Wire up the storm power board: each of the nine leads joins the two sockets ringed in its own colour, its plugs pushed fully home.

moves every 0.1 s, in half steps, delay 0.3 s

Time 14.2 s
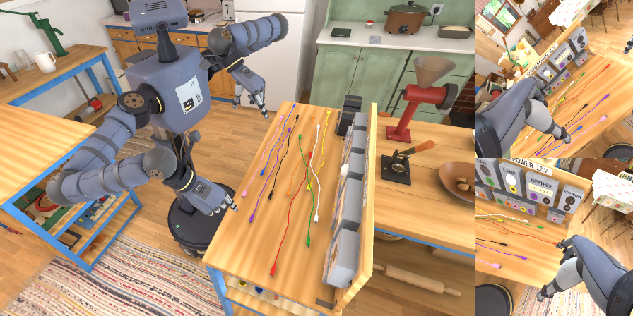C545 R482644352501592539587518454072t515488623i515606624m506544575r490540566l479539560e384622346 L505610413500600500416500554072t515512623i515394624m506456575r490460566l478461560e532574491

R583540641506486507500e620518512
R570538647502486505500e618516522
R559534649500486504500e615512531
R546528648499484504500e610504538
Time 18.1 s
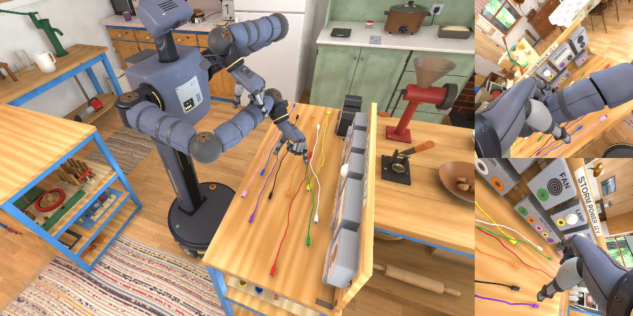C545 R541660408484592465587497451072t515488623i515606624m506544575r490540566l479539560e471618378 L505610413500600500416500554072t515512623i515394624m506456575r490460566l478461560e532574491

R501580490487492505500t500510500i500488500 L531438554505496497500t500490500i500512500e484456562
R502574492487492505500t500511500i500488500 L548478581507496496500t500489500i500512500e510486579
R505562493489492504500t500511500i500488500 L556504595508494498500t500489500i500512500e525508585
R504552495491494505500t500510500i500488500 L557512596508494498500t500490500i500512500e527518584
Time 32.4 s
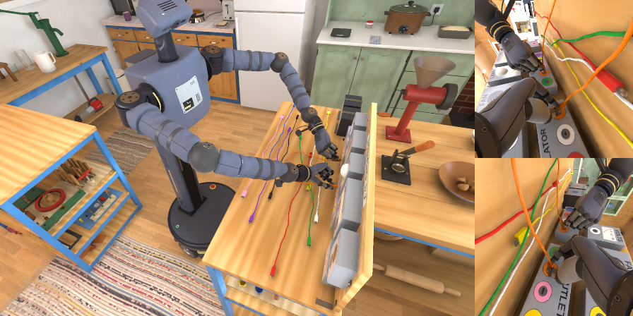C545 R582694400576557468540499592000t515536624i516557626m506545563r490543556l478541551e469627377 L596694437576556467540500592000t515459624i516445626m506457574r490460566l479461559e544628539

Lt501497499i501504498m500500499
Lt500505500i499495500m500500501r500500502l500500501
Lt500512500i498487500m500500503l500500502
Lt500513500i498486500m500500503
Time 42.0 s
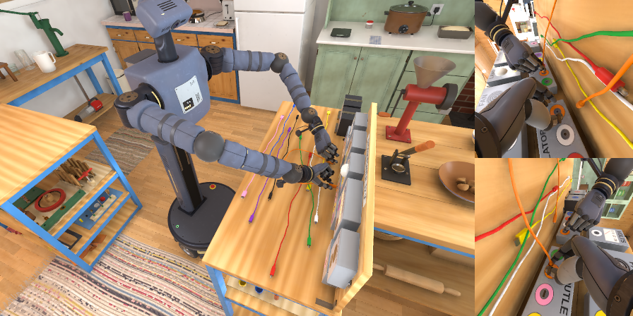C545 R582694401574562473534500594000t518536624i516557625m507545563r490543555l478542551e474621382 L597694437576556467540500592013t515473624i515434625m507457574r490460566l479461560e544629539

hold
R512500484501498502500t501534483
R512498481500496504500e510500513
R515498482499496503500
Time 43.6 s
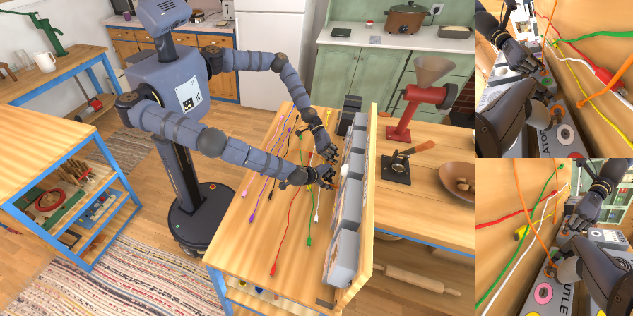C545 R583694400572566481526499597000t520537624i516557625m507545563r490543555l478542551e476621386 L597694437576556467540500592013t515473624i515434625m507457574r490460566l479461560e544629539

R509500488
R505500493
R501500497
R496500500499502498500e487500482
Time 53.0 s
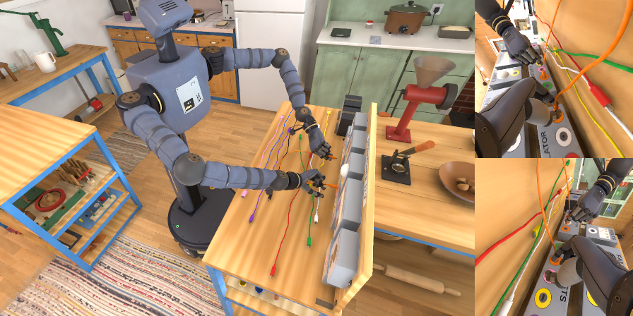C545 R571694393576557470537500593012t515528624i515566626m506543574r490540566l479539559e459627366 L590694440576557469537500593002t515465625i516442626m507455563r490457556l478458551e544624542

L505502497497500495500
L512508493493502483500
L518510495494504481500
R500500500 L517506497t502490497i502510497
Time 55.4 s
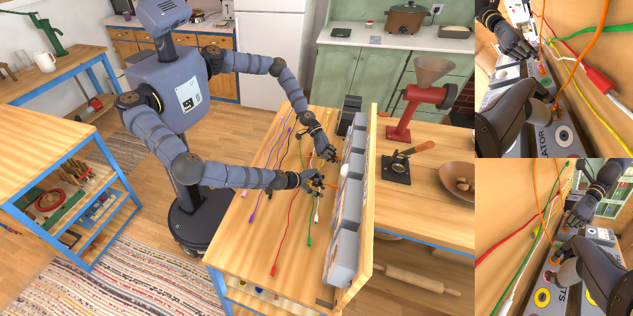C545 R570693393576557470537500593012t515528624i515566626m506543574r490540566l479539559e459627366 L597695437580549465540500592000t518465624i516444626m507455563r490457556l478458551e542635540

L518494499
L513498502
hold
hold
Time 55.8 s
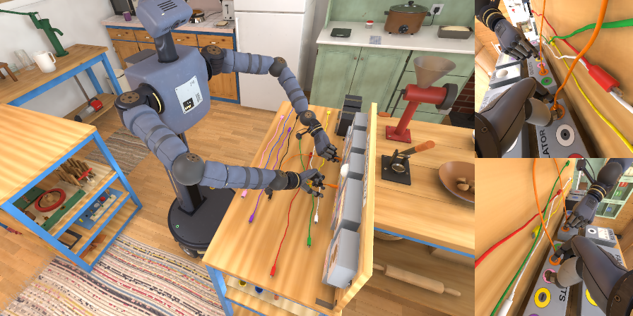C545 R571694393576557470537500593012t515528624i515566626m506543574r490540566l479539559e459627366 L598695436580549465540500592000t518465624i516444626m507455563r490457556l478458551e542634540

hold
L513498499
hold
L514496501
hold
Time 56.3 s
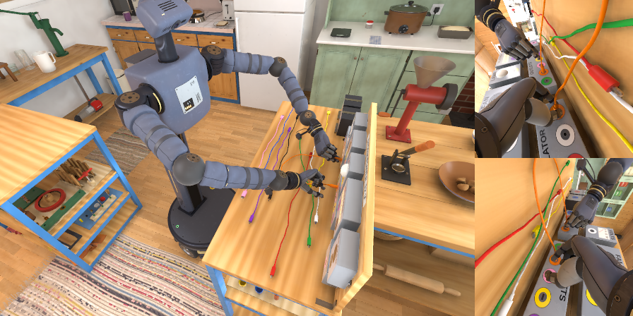C545 R571694393576557470537500593012t515528624i515566626m506543574r490540566l479539559e459627366 L598695437580549465540500592000t517465624i516444626m507455563r490457556l478458551e542634541

L516498500
hold
hold
hold
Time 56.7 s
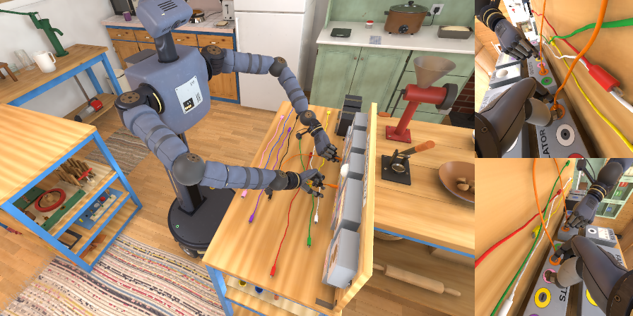C545 R571694393576557470537500593012t515528624i515566626m506543574r490540566l479539559e459627366 L598694437580549465540500592000t518465624i516444626m507455563r490457556l478458551e542634540

L510498501
L505498502
L501500502
L497500502
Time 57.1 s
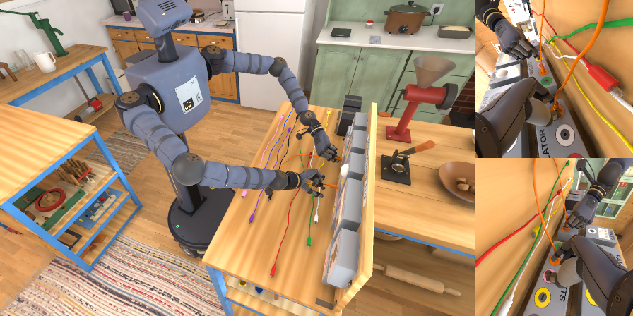C545 R571694393576557470537500593012t515528624i515566626m506543574r490540566l479539559e459627366 L598695437580549465540500592000t518465624i516444626m507455563r490457556l478458551e542634540

hold
Lt501483494i503517493
Lt501485495i503515494
Lt500489497i502511496
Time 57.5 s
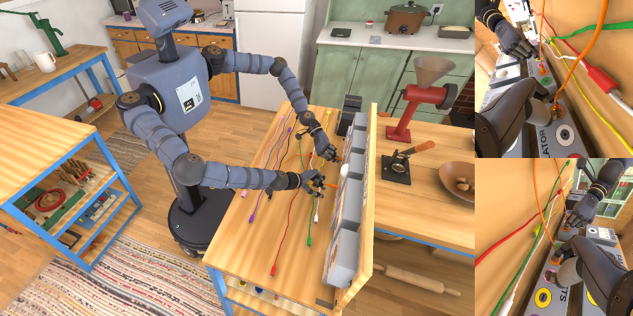C545 R571694392576557470537500593012t515528624i515566626m506543574r490540566l479539559e459627366 L597695437581548466539500592000t517465624i516444626m507455563r490457556l478458551e542634541

Lt500492497i501509497
Lt500497499i500503499
Lt500501500i500499500
Lt500502500i500498500
Lt500503500i499497500
Lt500504500i499497500
Lt499504500i499493500m500501505r500502504l500502504
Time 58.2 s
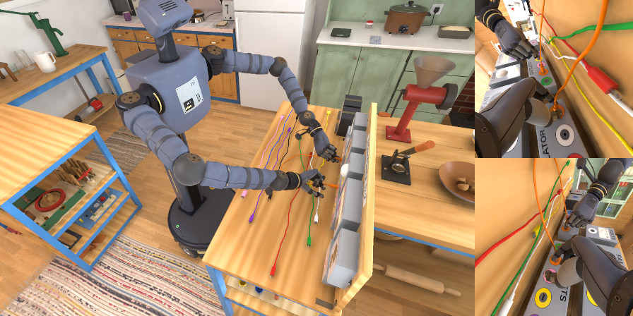C545 R571694393576557470537500593012t515528624i515566626m506543574r490540566l479539559e459627366 L597695437581549466539500592003t517467624i516442626m507455563r490457556l478458551e542634541

Lt499503500m500501504r500501504l500501503
Lm499501507r500502507l501502506
Li500499500
R497498502 L497498502m500499504r500500503l500500503
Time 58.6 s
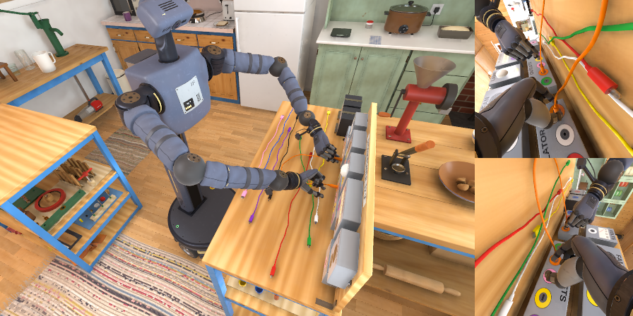C545 R571694393576557470537500593012t515528624i515566626m506543574r490540566l479539559e459627366 L597695437581548466539500592009t516471625i515438626m507456564r490458557l478459552e542634541

R475494509 L479494507m500500502r500500502l500500502
R452486516500502500500 L461488516500498500500i500501499m500500502r500500502
R432476509503512501500 L448478522498492501500m500500502
R426470499505522502500 L444470527498486504500m500500502r500500501l501500501
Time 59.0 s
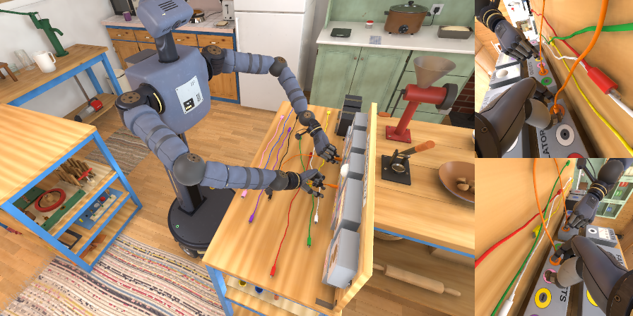C545 R571694393576557470537500593012t515528624i515566626m506543574r490540566l479539559e459627366 L597695437581549466539500592012t516472624i515433626m506457571r490460564l479461557e542634541

R436470484508528502500 L455470526498478508500e502458520
R450474473508532502500 L469472522496474509500e503462510
R459476468508534502500 L479472519496474509500e502474503
R461476467506534503500 L484474516497472511500
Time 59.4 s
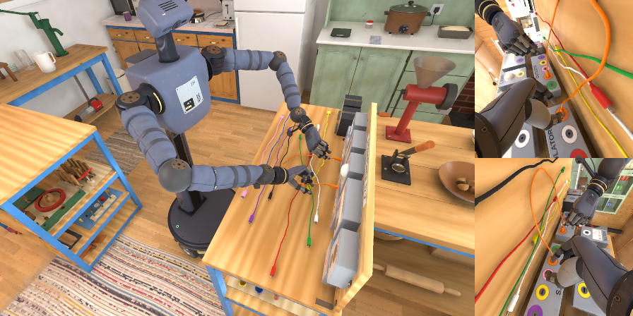C545 R558689394573558465545499589012t515528624i515566626m506543574r490540566l479539559e449625357 L587690441582549470534501594012t516472624i515434625m506457573r490460565l479461559e542628547

R459474468506532503500 L484474516497472511500
R459474468507532501500e472492486 L484472516498474508500
R461474467507534501500 L487472517498474508500
R461474467506534503500 L486472515496472509500
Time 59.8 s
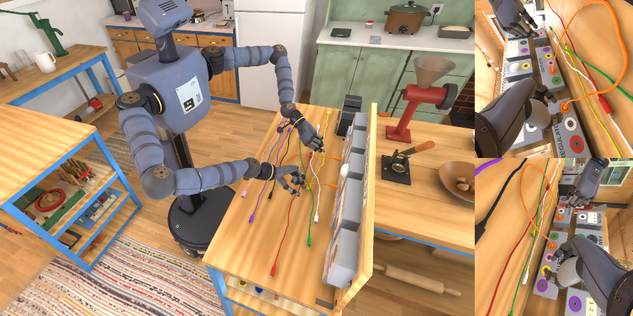C545 R547684387562562451565495576012t515528624i515566626m506543574r490540566l479539559e440625352 L582685446582555485514506599012t516472624i515434625m506457574r490459566l479461559e542622549

R461476467506534503500 L486474515496472509500
R461474467508534502500 L486472515496472509500
R462476469508532502500 L486472515498474508500
R467478470505528502500 L486474515498476508500
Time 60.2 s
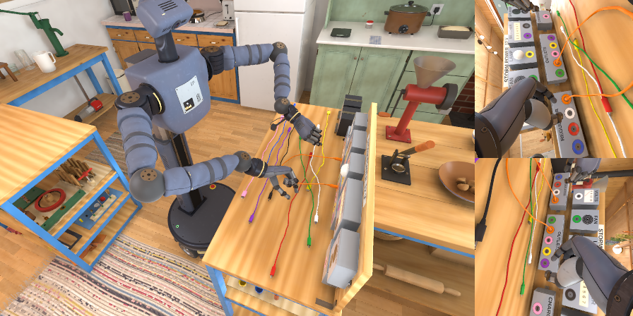C545 R538679380547566442582492557012t515528624i515566626m506543574r490540566l479539559e434623349 L578679451580560500494508599012t516472624i515434625m506457574r490459566l479461559e542619549

R481486483503516501500 L492486509498484505500
R494496494 L498496504
hold
hold
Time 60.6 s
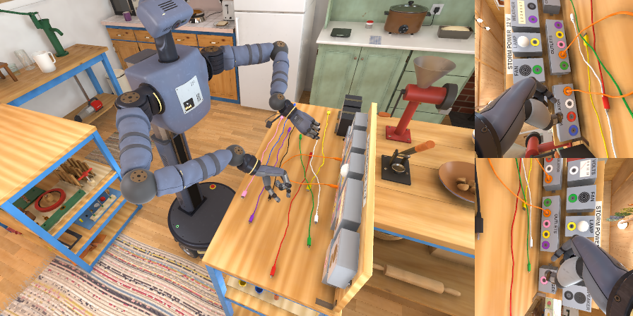C545 R529674373532570436593490536012t515528624i515566626m506543574r490540566l479539559e429622348 L575673455574565513474510596012t516472624i515434625m506457574r490459566l479461559e543618548

hold
hold
hold
L499498498
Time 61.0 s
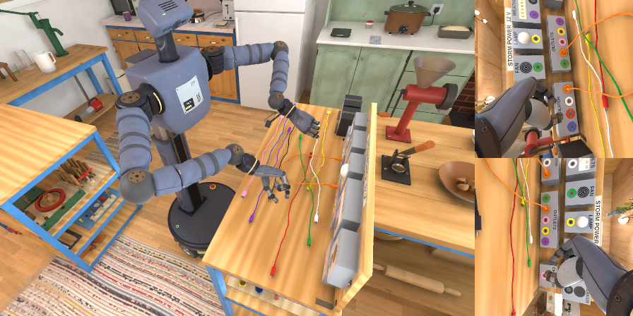C545 R529673372531570436594490534012t515528624i515566626m506543574r490540566l479539559e428622347 L574673455574566515471510595012t516472624i515434625m506457574r490459566l479461559e543618547

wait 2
L500500500
hold
B500500505
B500500518
R501498502 L501500502 B500500536
R503498505 L501500506 B500500551
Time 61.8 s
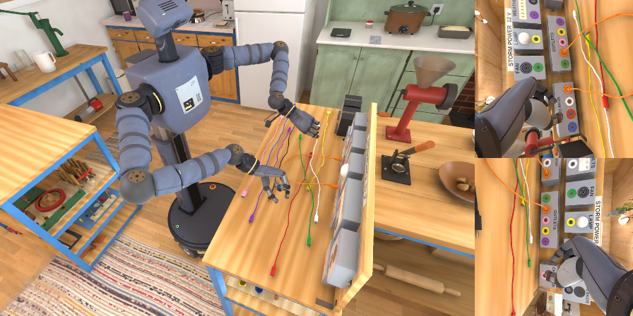C545 R529673372531570436593490534012t515528624i515566626m506543574r490540566l479539559e429622347 L574673455574566515472510595012t516472624i515434625m506457574r490459566l479461559e543618547

B500500561
B500500563
B500500558
B500500547
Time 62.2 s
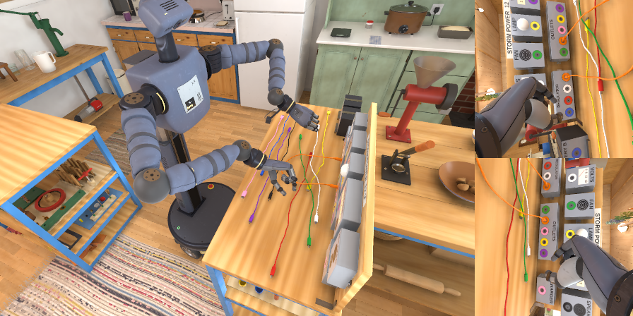C545 R538673382537570439590490543012t515528624i515566626m506543574r490540566l479539559e441622349 L576673469572566522463510592012t516472624i515434625m506457574r490459566l479461559e536618558

B500500531
B500500513
R497500497 L501500496
hold
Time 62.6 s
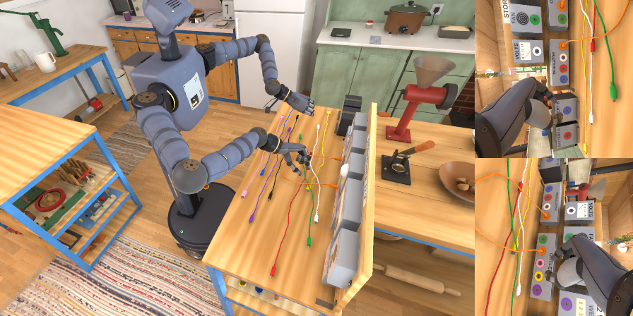C545 R554673405546570446581491558012t515528624i515566626m506543574r490540566l479539559e464622355 L576673497567566534447510585012t516472624i515434625m506457574r490459566l479461559e522618578

R499500496
R500500500
hold
hold
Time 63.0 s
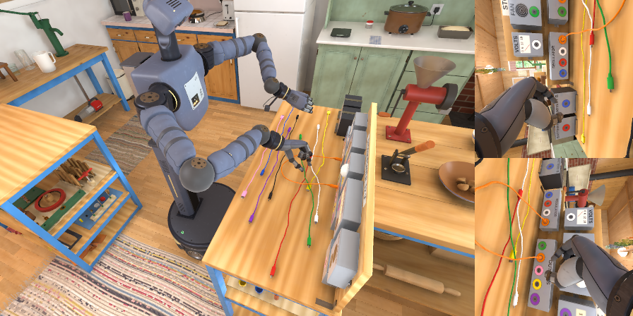C545 R556673408548570447580491559012t515528624i515566626m506543574r490540566l479539559e467622356 L576673500566566536446510583012t516472624i515434625m506457574r490459566l479461559e519618580

hold
hold
R501504479502514501500 L513504503497488503500
R503508460505528503500 L527508508496478507500
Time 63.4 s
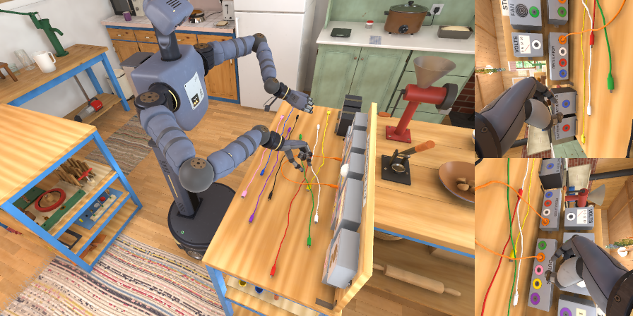C545 R556673408548570447580491559012t515528624i515566626m506543574r490540566l479539559e467622355 L576673500566566535446510583012t516472624i515434625m506457574r490459566l479461559e520618579

R505510452507534504500 L533510509494472508500
R507510449507534504500 L530510507494472508500
R505510450507534504500 L530508507494472508500
R505508450507534503500 L531508509494472508500
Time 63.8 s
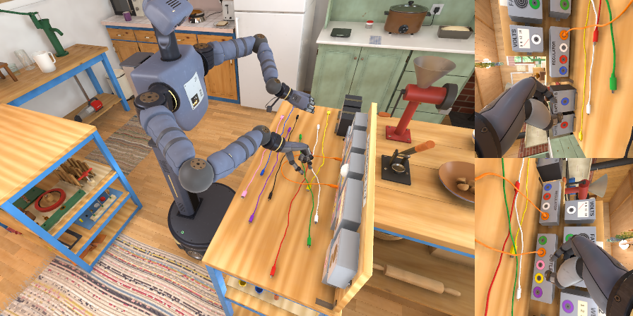C545 R555674403542571444586490551012t515528624i515566626m506543574r490540566l479539559e467623356 L579674501562568539439510579012t516472624i515434625m506457574r490459566l479461559e521618577

R505508450505534505500e510498506 L531508509494474508500
R505508450505534505500e512500509 L531512509496474507500
R507510449507534504500e510502508 L531514509496472507500
R507514451507534503500e510504508 L531518509494472508500
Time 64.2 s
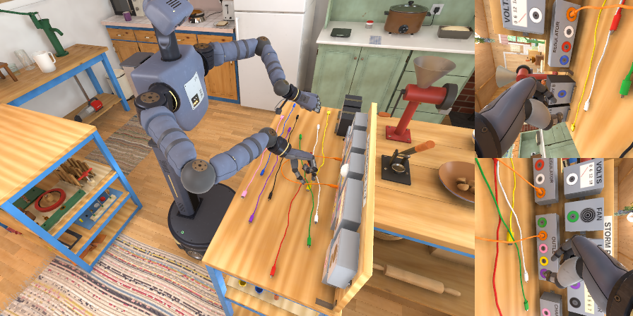C545 R556676392524576440596491527012t515528624i515566626m506543574r490540566l479539559e467624356 L585676503548574548423509563012t516472624i515434625m506457574r490459566l479461559e524620572

R511522450505534503500 L528524508494474508500
R515532451505532505500 L527530508494474508500
R522540462505526503500 L520538508495480505500e510512471
R525542474504518501500 L513540505497486505500
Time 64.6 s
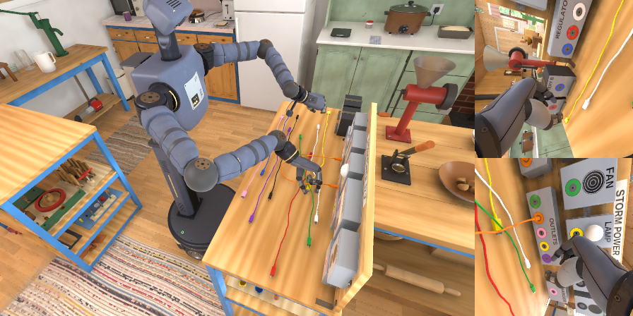C545 R557679381506579440600493502012t515528624i515566626m506543574r490540566l479539559e470625358 L591680505533578553411507546012t516472624i515434625m506457574r490459566l479461559e527621565

R521538485502512501500 L507534503499492502500
R514530491 L502526500500494500500
R507516496500502500500 L498516500500498500500
hold
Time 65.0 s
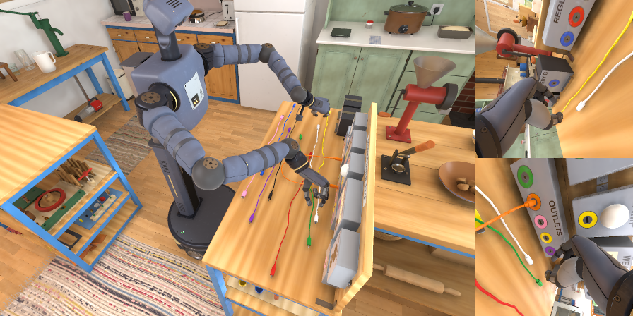C545 R561687373492582443598496482012t515528624i515566626m506543574r490540566l479539559e474628362 L595687507521582554405503531012t516472624i515434625m506457574r490459566l479461559e529624559

L500498500
hold
R502502501498500500500 L500502498502500500500
R510520508484504504500 L500514498511500495500
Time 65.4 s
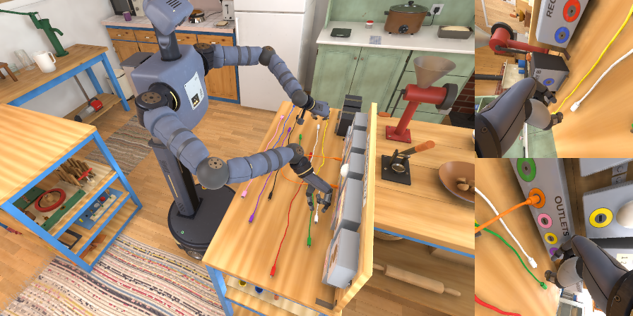C545 R563691372490582444598497478012t515528624i515566626m506543574r490540566l479539559e476631365 L595691507519582554404503529012t516472624i515434625m506457574r490459566l479461559e529627558

R516538515473508506500 L499528496521498493500
R521544520467510508500 L499536496527498492500
R521546518465510508500 L499538496527498492500
R516548515469508507500 L499536496527498492500
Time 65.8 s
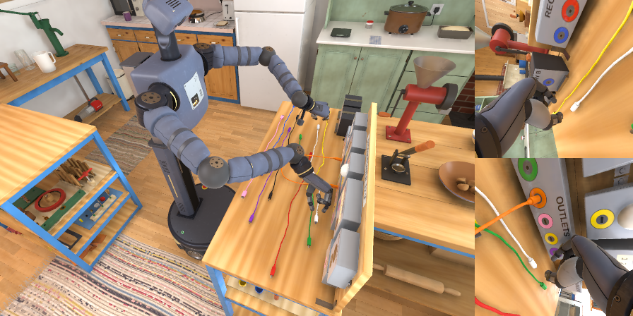C545 R563693372488579440597497478012t515528624i515566626m506543574r490540566l479539559e478632367 L595692507520580557404503529012t516472624i515434625m506457574r490459566l479461559e530627556

R509546512477506505500 L497534497525498492500
R493530506486502503500 L497530497519500494500
R481514496e497502495 L498526499512500497500
R480506484 L500520498506500499500
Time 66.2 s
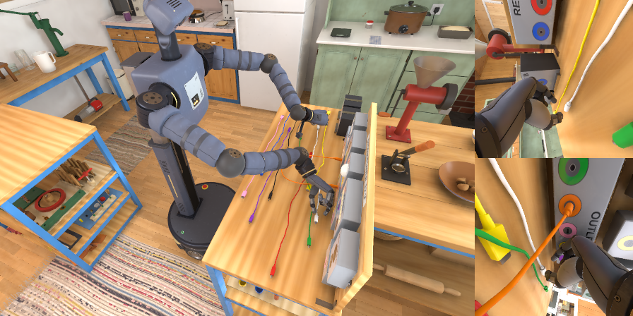C545 R567702375479562424596497471012t515528624i515566626m506543574r490540566l479539559e488639384 L595700507523566572404503528012t516472624i515434625m506457574r490459566l479461559e531633546

R487504480 L500516498
L500510500e501500496
R499502494t503499501
hold
